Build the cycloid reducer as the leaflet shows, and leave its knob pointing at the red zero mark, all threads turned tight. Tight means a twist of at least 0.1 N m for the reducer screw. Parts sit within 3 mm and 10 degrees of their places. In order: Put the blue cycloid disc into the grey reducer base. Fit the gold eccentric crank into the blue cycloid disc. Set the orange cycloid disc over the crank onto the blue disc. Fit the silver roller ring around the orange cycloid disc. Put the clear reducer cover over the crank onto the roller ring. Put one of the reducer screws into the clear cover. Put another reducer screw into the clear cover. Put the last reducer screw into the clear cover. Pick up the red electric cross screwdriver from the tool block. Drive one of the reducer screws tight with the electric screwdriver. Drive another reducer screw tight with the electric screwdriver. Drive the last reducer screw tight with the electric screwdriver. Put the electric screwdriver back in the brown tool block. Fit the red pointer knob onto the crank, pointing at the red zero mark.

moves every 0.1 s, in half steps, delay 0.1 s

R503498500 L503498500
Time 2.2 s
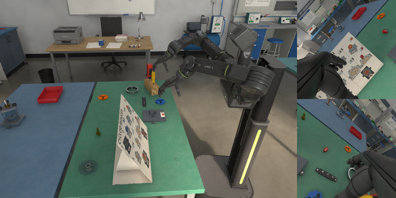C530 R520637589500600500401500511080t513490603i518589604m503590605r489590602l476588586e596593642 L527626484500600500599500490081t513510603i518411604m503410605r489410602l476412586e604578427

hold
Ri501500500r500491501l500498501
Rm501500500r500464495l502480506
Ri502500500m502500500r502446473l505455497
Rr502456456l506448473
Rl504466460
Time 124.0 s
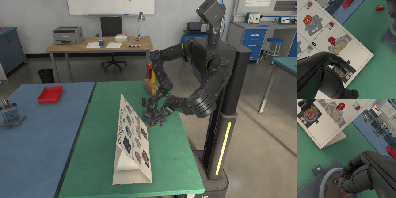C530 R506691542500600500404500473004t513530604i519547605m505547605r492535549l482534545e515624620 L510686493500600500599500490042t512488604i520433605m505433605r492466555l482467550e553604427

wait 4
R503498503
hold
hold
hold
R500504503
R500508503
R501510502
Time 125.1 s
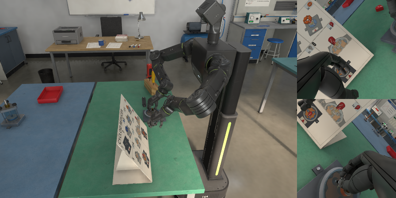C530 R506692542500600500404500473004t513530604i519547605m505547605r492535549l482534545e516625620 L510686493500600500599500490042t512488604i520433605m505433605r492466555l482467550e553604427

R501510502
R501510502
R501510502
R501508502
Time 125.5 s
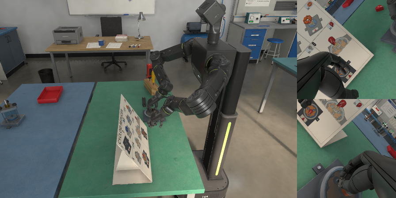C530 R506693542500600500404500473004t513530604i519547605m505547605r492535549l482534545e516626620 L510686493500600500599500490042t512488604i520433605m505433605r492466555l482467550e553604427

R503508500t500505498i500499500
hold
R501502502
hold
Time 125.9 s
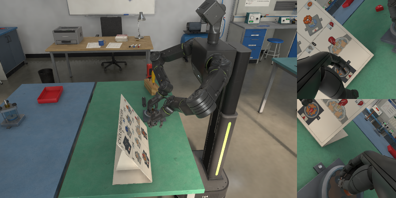C530 R506694542500600500404500473004t513530604i520547605m505547605r492535549l482534545e516626620 L510686493500600500599500490042t512488604i520433605m505433605r492466555l482467550e553604427

hold
Rt500503500m500499500
Rt500501500i500501500m500501500
Rt500499500
Rt500498500i500502500m500502500
Rt500497500i500503500m500503500
Rt500497500i500504500m500503500
Rt500497500i500504500
Rt500497500
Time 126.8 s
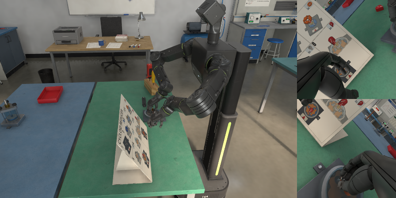C530 R506694542500600500404500473010t513527604i520551605m505550605r492535549l482534545e516626620 L510686493500600500599500490042t512488604i520433605m505433605r492466555l482467550e553604427

Rt500497500i500502500m500501500
hold
R501488502
R501468502e489474499
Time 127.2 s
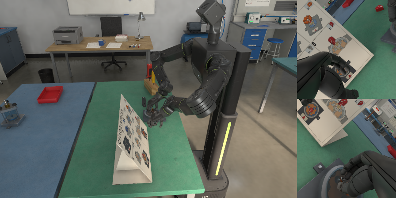C530 R506694542500600500404500473014t513525604i520553605m505551605r492535549l482534545e516626620 L510686493500600500599500490042t512488604i520433605m505433605r492466555l482467550e553604427

R499450508500502500500t500498500i500503500m500504500r500500502l500500501e480450504
R495444525500504500500l500500502e479434515
R490450553500508500500l500500503e490434538
R484464585500514500500r500500502e508442570
